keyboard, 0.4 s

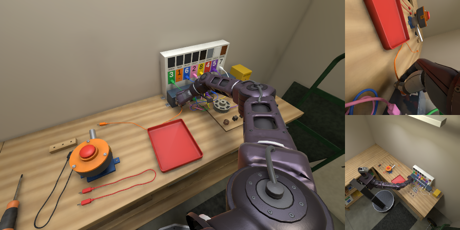R 36 512 568, -23 88 42, -88 1 -48, 0, tips 18 32 104, 15 39 104, 5 38 52, -9 36 47, -18 35 43. Base. Head -37 46. Camera 546, 0 72 70, 100 0 0

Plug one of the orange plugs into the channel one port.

> d8 f1 s8 B 1 0 0.1
